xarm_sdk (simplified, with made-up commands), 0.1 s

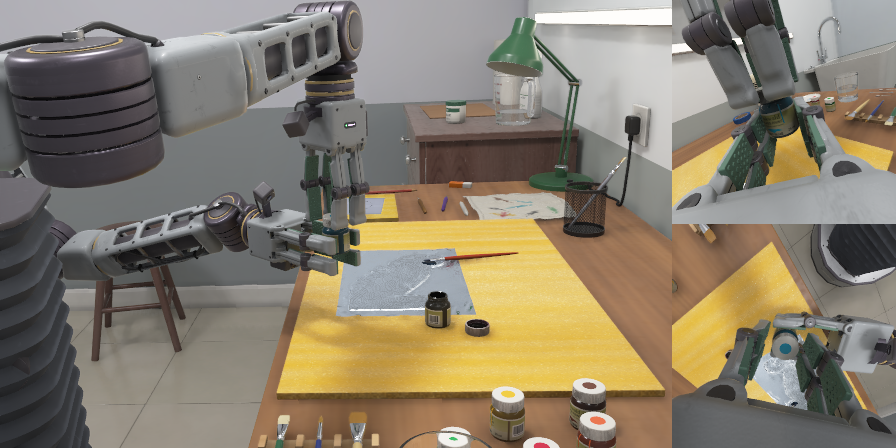R 621 -119 197, 0 0 -100, -38 92 0, 46. L 621 -118 138, 54 -84 0, -84 -54 0, 34. Camera 422 -982 439, 22 93 -28, 97 -24 -4
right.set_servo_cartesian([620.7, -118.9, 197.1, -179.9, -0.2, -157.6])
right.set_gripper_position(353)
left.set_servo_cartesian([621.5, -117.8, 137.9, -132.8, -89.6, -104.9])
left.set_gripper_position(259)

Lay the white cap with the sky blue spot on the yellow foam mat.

right.set_servo_cartesian([620.7, -118.8, 197.0, -179.9, -0.3, -177.2])
left.set_servo_cartesian([621.7, -118.1, 137.9, -119.1, -89.6, -118.5])
left.set_gripper_position(172)
